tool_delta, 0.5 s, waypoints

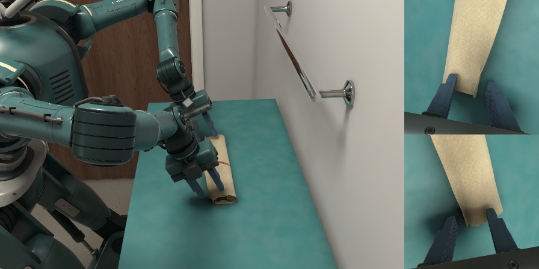R 1 643 825, 41 91 9, 91 -41 0, 40. L -9 642 1072, 41 91 -7, -91 42 -1, 40. Base. Camera 679, -1 51 86, 100 3 0

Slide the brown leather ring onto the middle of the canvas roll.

R500500500500500500546 L500500500499500500542
